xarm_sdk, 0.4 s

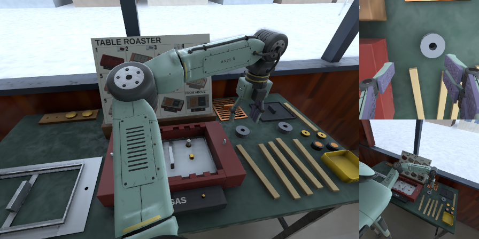R 637 -317 108, 0 0 -100, -1 -100 0, 74. Base. Camera 239 -14 477, 75 -13 -65, -17 -99 0
arm.set_servo_cartesian([636.6, -316.8, 108.0, 180.0, 0.2, -0.8])
arm.set_gripper_position(526)
base.move(0.0, 0.0, 0.0)

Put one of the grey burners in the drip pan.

arm.set_servo_cartesian([651.4, -347.4, 79.4, 179.8, -0.1, -0.8])
base.move(0.0, 0.1, 0.0)
